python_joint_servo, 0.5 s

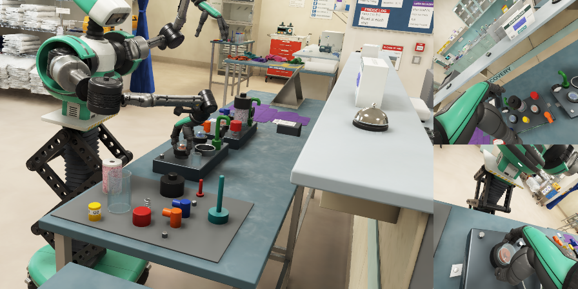R joints 86 41 -86 84 119 -92 -99, 443 -138 78, 0 0 -100, -78 63 0, 52, tips 14 14 124, 24 80 125, 6 81 125, -10 40 62, -21 40 56. L joints 117 60 -59 107 87 -109 44, 426 252 447, 0 0 -100, -100 0 0, 96, tips 15 12 123, 21 -106 124, 4 -106 125, -13 -107 122, -28 -104 102. Torso joints 272. Base. Camera 818 -1459 575, -18 93 -33, 97 21 8
right.servo_j([1.494, 0.718, -1.507, 1.461, 2.085, -1.613, -1.726])
right.gripper.move(0.052)
right.move_thumb(0.014, 0.014, 0.124)
right.move_index(0.024, 0.080, 0.125)
right.move_middle(0.006, 0.081, 0.125)
right.move_ring(-0.010, 0.040, 0.062)
right.move_little(-0.021, 0.040, 0.056)
left.servo_j([2.041, 1.047, -1.035, 1.859, 1.519, -1.897, 0.766])
left.gripper.move(0.096)
left.move_thumb(0.015, 0.012, 0.123)
left.move_index(0.021, -0.106, 0.124)
left.move_middle(0.004, -0.106, 0.125)
left.move_ring(-0.013, -0.107, 0.122)
left.move_little(-0.028, -0.104, 0.102)
torso.move(0.272)
base.move(0.000, 0.000, 0.000)

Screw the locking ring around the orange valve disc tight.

right.servo_j([1.439, 1.070, -1.489, 1.892, 1.861, -0.989, -0.767])
right.gripper.move(0.037)
right.move_thumb(0.017, 0.034, 0.121)
right.move_index(0.023, 0.069, 0.124)
right.move_middle(0.005, 0.068, 0.123)
right.move_ring(-0.009, 0.041, 0.058)
right.move_little(-0.021, 0.040, 0.053)
